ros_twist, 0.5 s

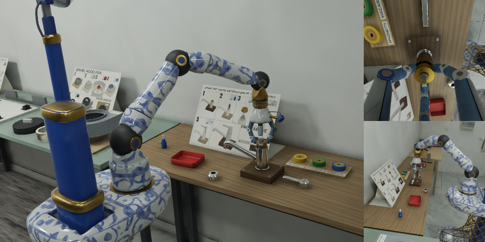R 561 -226 929, 0 0 -100, -86 52 0, 39, tips 0 -27 147, 23 14 147, -25 14 146. Camera -853 -1123 1659, 68 64 -35, 66 -75 -9

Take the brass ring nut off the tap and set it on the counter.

twist: {linear: {x: 0.000, y: 0.000, z: -0.001}, angular: {x: 0.00, y: 0.00, z: 0.44}}
gripper: {position: 0.019}
thumb: {thumb_x: 0.000, thumb_y: 0.045, thumb_z: -0.020}
index: {index_x: -0.054, index_y: -0.032, index_z: -0.034}
middle: {middle_x: 0.053, middle_y: -0.031, middle_z: -0.029}
